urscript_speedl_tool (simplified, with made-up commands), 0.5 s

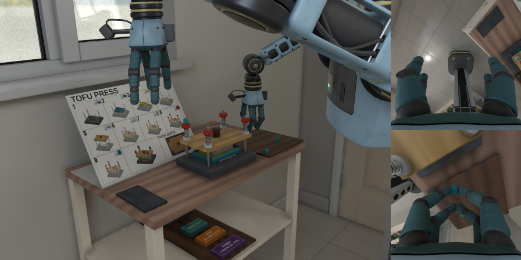R 191 396 1255, 0 100 0, -29 0 96, 11, tips 19 -15 131, 19 12 131, -19 7 131, -19 -5 131. L -89 142 705, 0 100 0, 10 0 99, 112, tips 19 66 131, 19 -66 131, -19 -66 131, -19 66 131. Base. Camera 489, -1 31 95, 100 3 0

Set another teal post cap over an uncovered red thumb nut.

right: speedl(in_tool([0.082, 0.038, -0.171, 0.00, 0.00, 0.00]), a=5)
right: rq_move(255)
right: set_thumb([0.000, 0.000, 0.000])
right: set_index([0.000, 0.000, 0.000])
right: set_middle([0.000, 0.000, 0.000])
right: set_ring([0.000, 0.000, 0.000])
left: speedl(in_tool([-0.001, 0.000, 0.000, 0.00, 0.00, 0.00]), a=5)
left: rq_move(0)
left: set_thumb([0.000, 0.000, 0.000])
left: set_index([0.000, 0.000, 0.000])
left: set_middle([0.000, 0.000, 0.000])
left: set_ring([0.000, 0.000, 0.000])
set_base([0.000, 0.000, 0.000])
